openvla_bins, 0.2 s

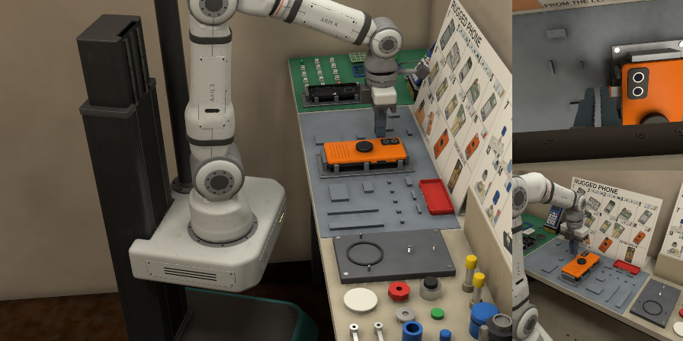R 277 -90 1738, 6 84 54, 4 54 -84, 7. Camera 930, -6 -84 -55

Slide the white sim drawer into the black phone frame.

128 131 124 128 128 128 20
